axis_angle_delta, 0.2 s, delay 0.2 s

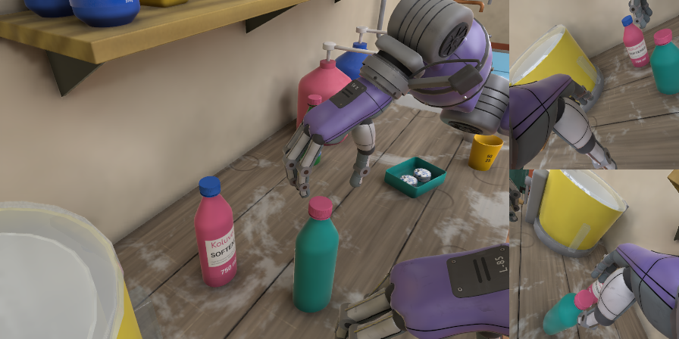R 576 -76 255, 3 2 -100, 87 50 4, 61, tips 15 9 125, 21 85 126, 4 85 125, -12 86 122. L 476 129 234, 0 0 -100, -100 0 0, 96, tips 15 12 123, 21 -106 124, 4 -106 125, -13 -107 122. Camera 558 337 547, 24 -80 -55, -96 -27 -3

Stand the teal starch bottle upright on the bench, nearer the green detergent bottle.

right position: 0.1 0.1 -2.5; rotation: -0.05 0.04 1.00 0.5; gripper: 4.8; thumb: 0.0 0.7 0.0; index: 0.0 -0.6 0.0; middle: 0.0 -0.8 0.0; ring: 0.0 -0.9 0.0
